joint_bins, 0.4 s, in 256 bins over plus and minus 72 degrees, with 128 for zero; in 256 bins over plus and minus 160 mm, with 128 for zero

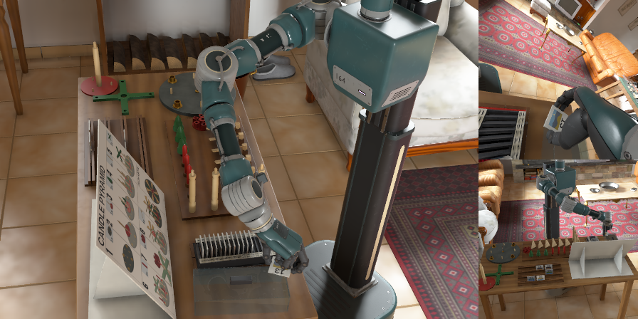R joints 82 1 -113 70 129 -51 -78, 437 190 64, 1 -1 -100, -62 79 -1, 46, tips 15 16 124, 24 77 125, 6 77 125, -10 41 58, -22 41 53. Torso joints 708. Base. Camera 1134 878 1155, -48 -61 -63, -81 59 5

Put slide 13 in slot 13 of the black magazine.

121 131 139 128 114 122 134 83 128 128 128 128 128 128 128 128 128 128 128 128 128 128 128 127 128 128 128
